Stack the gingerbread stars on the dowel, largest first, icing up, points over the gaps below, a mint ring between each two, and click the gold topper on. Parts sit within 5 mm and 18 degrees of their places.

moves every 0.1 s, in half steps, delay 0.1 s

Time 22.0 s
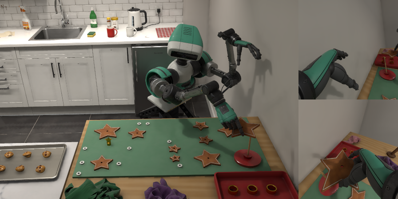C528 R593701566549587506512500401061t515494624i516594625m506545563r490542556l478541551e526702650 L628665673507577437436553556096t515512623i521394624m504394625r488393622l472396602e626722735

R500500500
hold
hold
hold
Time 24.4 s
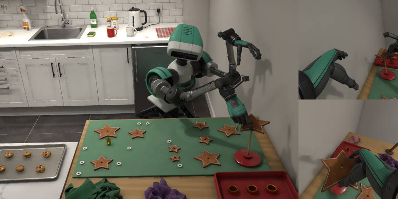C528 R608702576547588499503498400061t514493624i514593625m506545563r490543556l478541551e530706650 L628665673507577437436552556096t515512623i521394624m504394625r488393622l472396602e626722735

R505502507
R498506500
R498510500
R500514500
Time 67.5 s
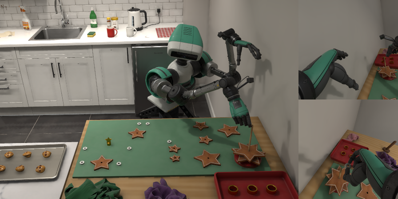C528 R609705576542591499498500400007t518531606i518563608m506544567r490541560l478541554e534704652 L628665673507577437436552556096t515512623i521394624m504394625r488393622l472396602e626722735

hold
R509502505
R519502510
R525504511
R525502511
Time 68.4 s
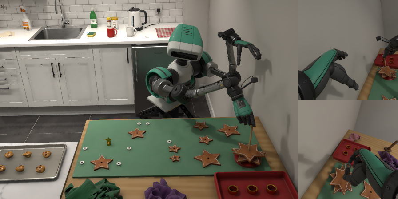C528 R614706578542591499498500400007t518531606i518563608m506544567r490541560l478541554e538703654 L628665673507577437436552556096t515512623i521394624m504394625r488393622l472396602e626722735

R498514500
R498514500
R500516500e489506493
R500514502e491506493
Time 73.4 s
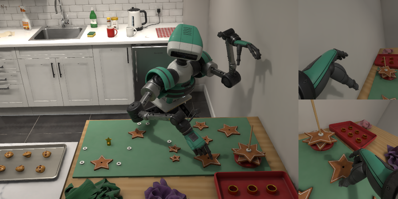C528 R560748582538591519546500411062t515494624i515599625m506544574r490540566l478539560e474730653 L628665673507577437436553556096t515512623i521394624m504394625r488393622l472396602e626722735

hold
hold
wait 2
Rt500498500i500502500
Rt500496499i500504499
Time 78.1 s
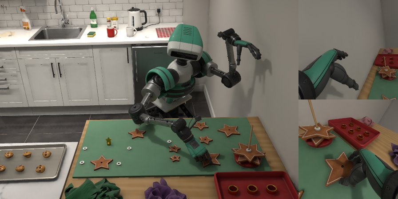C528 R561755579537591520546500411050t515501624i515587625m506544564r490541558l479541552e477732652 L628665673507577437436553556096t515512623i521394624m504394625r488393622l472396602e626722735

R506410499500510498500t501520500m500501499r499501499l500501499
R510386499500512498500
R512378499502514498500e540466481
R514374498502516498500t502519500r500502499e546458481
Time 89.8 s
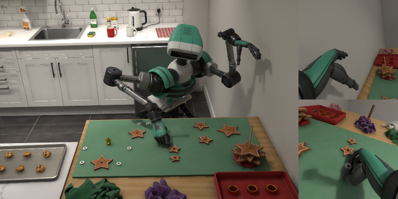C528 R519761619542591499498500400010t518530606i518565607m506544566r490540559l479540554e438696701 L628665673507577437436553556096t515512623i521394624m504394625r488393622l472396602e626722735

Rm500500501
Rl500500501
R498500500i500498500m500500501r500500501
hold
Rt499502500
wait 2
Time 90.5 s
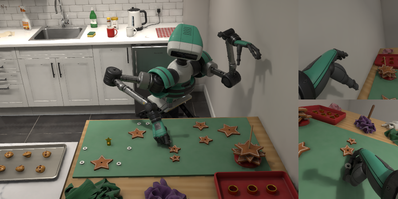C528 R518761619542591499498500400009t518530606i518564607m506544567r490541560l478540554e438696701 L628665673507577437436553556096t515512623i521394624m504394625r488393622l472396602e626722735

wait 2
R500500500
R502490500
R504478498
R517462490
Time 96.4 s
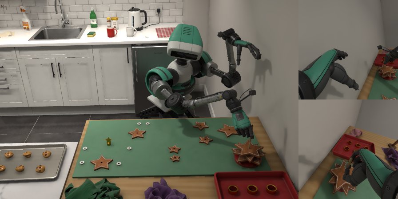C528 R614724578542591499498500400009t518530607i518564608m506544567r490541560l479540554e532716650 L628665673507577437436553556096t515512623i521394624m504394625r488393622l472396602e626722735

R500570500t499503498
R498562500
R500552500
R500534500
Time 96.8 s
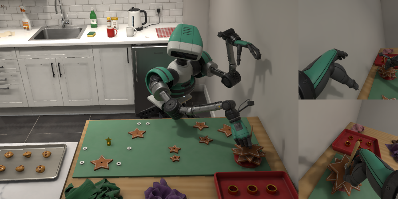C528 R614738578543591499498500400009t517530607i518564608m506544567r490541560l479540554e527724648 L628665673507577437436552556096t515512623i521394624m504394625r488393622l472396602e626722735

R500522500
hold
hold
hold
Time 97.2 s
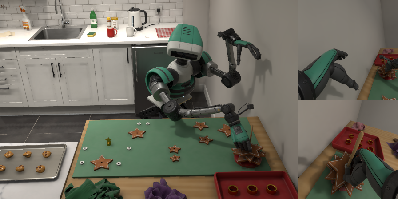C528 R614742578543590499498500400009t518530606i518564608m506544567r490541560l479540554e526727648 L628665673507577437436553556096t515512623i521394624m504394625r488393622l472396602e626722735

Rt500502500i500498500
R500500500t500500501i500499500
Rt500499500i500501500
Rt500498500i500502500
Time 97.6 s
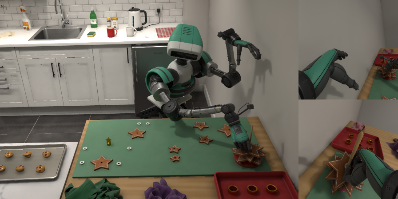C528 R614742578543590499498500400010t518530606i517565608m506544567r490541560l479540554e526727648 L628665673507577437436553556096t515512623i521394624m504394625r488393622l472396602e626722735

Rt500497500i500503500
R500498500t500497500i500503500
R496484500t499492502i499507500m500500503r500500502l500500502
R488468501500502500500t499494500i499507499m500499505r500499503
R464452504500508500500i499504500m500499505r500498503
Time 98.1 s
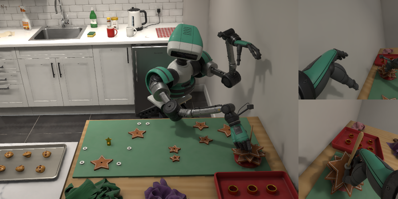C528 R614741578542591499498500400017t517525607i517569608m506544568r490541560l479540555e526727648 L628665673507577437436552556096t515512623i521394624m504394625r488393622l472396602e626722735

R443448513500514500500i500501500r500499503l500500502
R444452535500520500500t499494501i499505501m500500502
R461460559502522500500t498489509i498511509r500500502l500500502e461496492
R483470578502520500500t499486515i499515517r500500502
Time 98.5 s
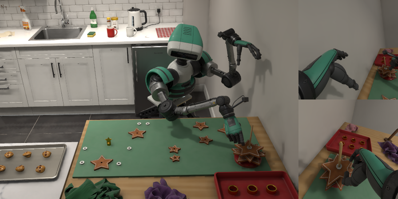C528 R604731581542590495489499401024t517520607i516574608m506543573r490540564l478540557e519725647 L628665673507577437436553556096t515512623i521394624m504394625r488393622l472396602e626722735

R499476593500520502500t499484515i500517514r500501501
R507486612502524502500t501488509l500499501
R507492626502526502500t501493503
R506506624502526500500t500497500
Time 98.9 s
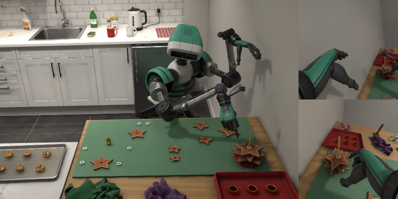C528 R602726600541590488473500404054t515501624i515595625m506543574r490540566l478540559e517726646 L628665673507577437436552556096t515512623i521394624m504394625r488393622l472396602e626722735

R509514614500524500500t499499500l501500500e516478500
R511532610502524500500e500430496
R507554610502526502500e496406498
R502572606502526502500e509416505
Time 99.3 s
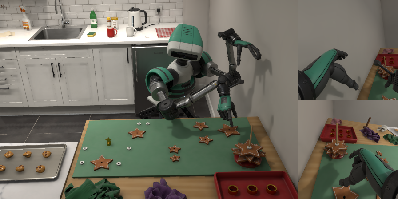C528 R604729624539590480456499410057t515498624i515596625m506543574r490540566l479539559e519721646 L628665673507577437436552556096t515512623i521394624m504394625r488393622l472396602e626722735

R501582597504526502500e529440511
R503572576504522502500e536462512
R502552552502516502500e529476511
R501528530e517490506
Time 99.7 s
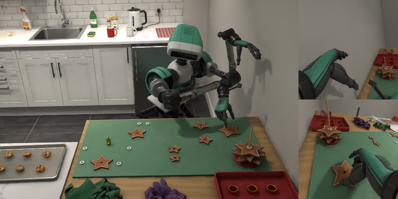C528 R604744643534590474440500420057t515498624i515596625m506543574r490541566l479539559e524708648 L628665673507577437436552556096t515512623i521394624m504394625r488393622l472396602e626722735

Re508498503
hold
R500500500
hold
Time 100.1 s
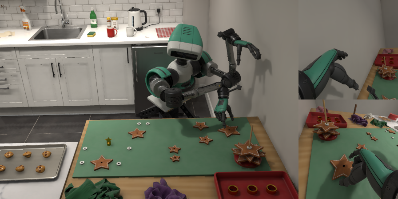C528 R604748647533591473438500422057t515498624i515596625m506543574r490541566l479539559e526706649 L628665673507577437436553556096t515512623i521394624m504394625r488393622l472396602e626722735

hold
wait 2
R498500500500502500500t500499500i500501500
Rt500496500i500505500
Rt500492499i500508499
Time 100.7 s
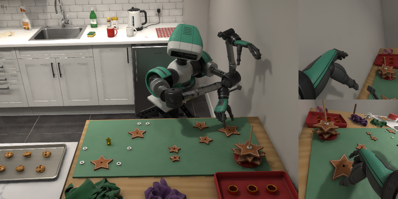C528 R604748647533591473437500422058t515497624i515597625m506543574r490541566l479539559e526707649 L628665673507577437436553556096t515512623i521394624m504394625r488393622l472396602e626722735

Rt500492499i500507499
Rt500494499i500504499
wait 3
R495506494e494496499
R491516489e488494497
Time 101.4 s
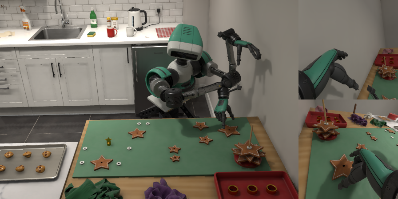C528 R604748647533591473437500422072t515488623i515605624m506543574r490541566l479539559e526707649 L628665673507577437436553556096t515512623i521394624m504394625r488393622l472396602e626722735

R486528485e481494496
R486534487500498500500e483500496
R491530493
R498520498
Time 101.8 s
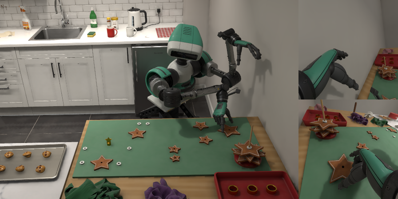C528 R601754644533591474438500422072t515488623i515605624m506543574r490541566l479539559e523706648 L628665673507577437436553556096t515512623i521394624m504394625r488393622l472396602e626722735

R502508500
hold
hold
hold
hold
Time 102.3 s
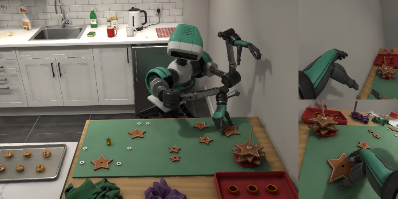C528 R601756644533591474438500422072t515488623i515605624m506543574r490541566l479539559e523707648 L628665673507577437436553556096t515512623i521394624m504394625r488393622l472396602e626722735

R500502500
R498506502
hold
hold
R500502500
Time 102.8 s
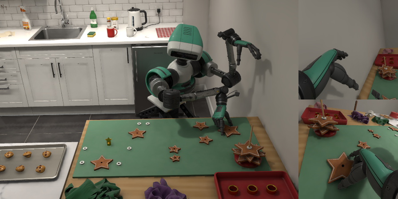C528 R601757644533591474438500422072t516488623i516606624m506543574r490541566l479539559e523707648 L628665673507577437436553556096t515512623i521394624m504394625r488393622l472396602e626722735

hold
Rt499508502i499498501
R500504500t499513502i499492502
Rt499516501i499489501
Rt499515501i500487501
R500504498t499514501i500485501
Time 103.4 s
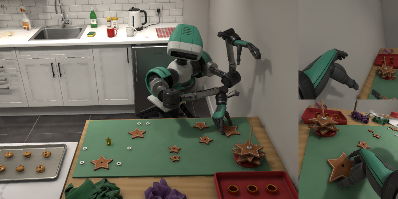C528 R601756644534590474438500422061t517495624i515600625m506543574r490541566l479539559e523707648 L628665673507577436436553556096t515512623i521394624m504394625r488393622l472396602e626722735

Rt498514500i500485501
Rt498515500i499485500
Rt498515500i499486500
Rt498503500i499496500
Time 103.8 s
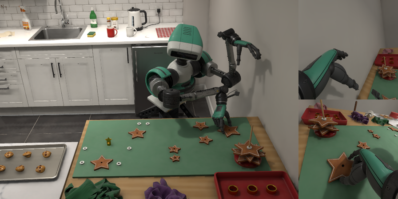C528 R601756644533590473438500422046t517506624i515589625m506543574r490541566l479539559e523707648 L628665673507577437436553556096t515512623i521394624m504394625r488393622l472396602e626722735

Rt498509500i500493501m500500499
Rt499516499i501486500m500500497r500500497l500500497
Rt499521499i501481500
Ri501481499m500500497r500500497
Rm500500497r500500497l501501498
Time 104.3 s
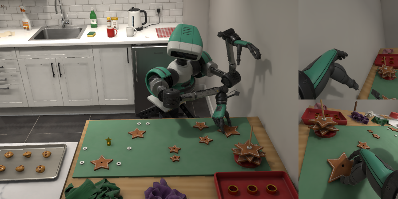C528 R601756644533590473438500422044t517507624i515588625m506543571r490540563l479540557e523707648 L628665673507577437436553556096t515512623i521394624m504394625r488393622l472396602e626722735

Rm500500497l501501498
Rm500500497r500500497l500501498
hold
Rm500500497r500501497l500500498
hold
Rm500500497r500501498l500501498
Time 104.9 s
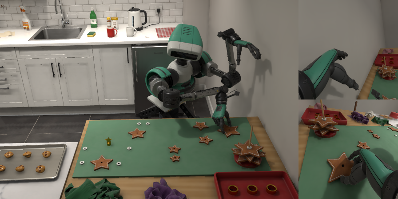C528 R601756644533590473438500422044t517507624i515588625m506544566r490541558l479541553e523707648 L628665673507577437436553556096t515512623i521394624m504394625r488393622l472396602e626722735

R500506498
R500494498m500501498r499501499l500501499
R499476494
R498444480
R496416466500496498500t501519498m500501500r500501499e474452505
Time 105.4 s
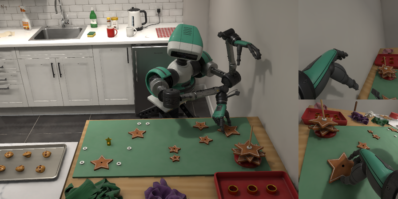C528 R601754644533591474438500422044t515507624i515587625m506544563r490542557l478542551e523706648 L628665673507577437436552556096t515512623i521394624m504394625r488393622l472396602e626722735

R494398452500494498500e469436508
R493390442498494498500e467446510
R493388440498494500500e477462509
R493392438500494500500e481470508
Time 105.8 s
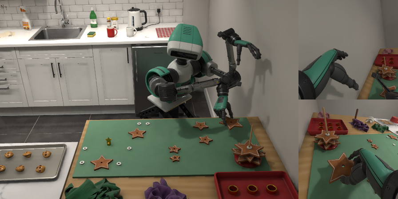C528 R600734634535590474441500420044t515508624i515588625m506545563r490543556l478542551e517696649 L628665673507577436436553556096t515512623i521394624m504394625r488393622l472396602e626722735

R494390432498494498500t502519499e483464512
R494396428498494498500
R490410417498494498500
R491426402498494498500
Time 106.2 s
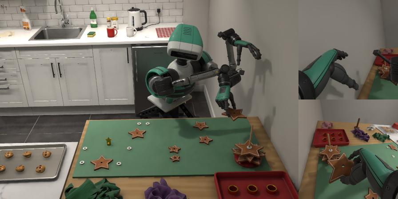C528 R599712620536590476444500417044t515507624i515587625m506545563r490543556l478542551e514689652 L628665673507577437436553556096t515512623i521394624m504394625r488393622l472396602e626722735

R489450387498494498500
R488470381498492498500
R487490385496494498500
R488500399496496498500
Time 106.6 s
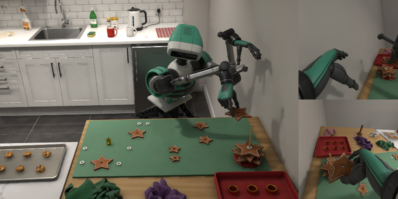C528 R597700598538590478449501414044t516508624i515587625m506545563r490543556l478542551e516688652 L628665673507577437436553556096t515512623i521394624m504394625r488393622l472396602e626722735

R493504424
R497504454498498498500
R500502480
R499502494498500500500
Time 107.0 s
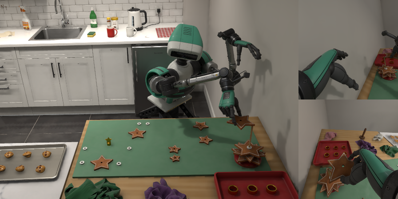C528 R596700581539589479451501413044t516508624i515587625m506545563r490543556l478542551e520690652 L628665673507577437436552556096t515512623i521394624m504394625r488393622l472396602e626722735

hold
hold
hold
hold
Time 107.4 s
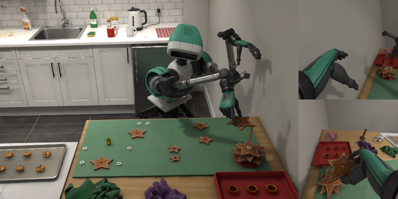C528 R596700580539589478451500413044t516508624i515587625m506545563r490543556l478542551e520690652 L628665673507577437436553556096t515512623i521394624m504394625r488393622l472396602e626722735

Rt503519498
R506500501
R518500502
R538502502
R561504503500500498500t500519499
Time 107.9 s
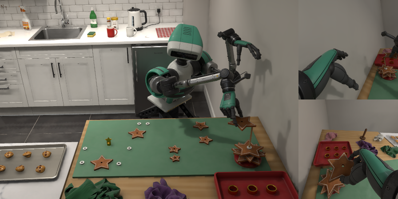C528 R597700580539589478451500413044t518508624i515588625m506545563r490543556l478542551e522690653 L628665673507577437436553556096t515512623i521394624m504394625r488393622l472396602e626722735

R563504503
R549502502
R526500501
R510500501
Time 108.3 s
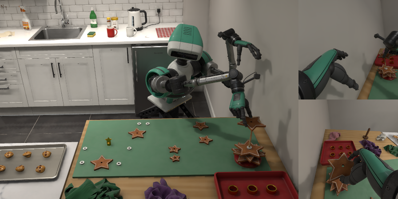C528 R609701581540589478451501413044t517508625i515587625m506545563r490543556l478542551e535690658 L628665673507577437436552556096t515512623i521394624m504394625r488393622l472396602e626722735

R500504500
R498508500
R498514500
R500516502
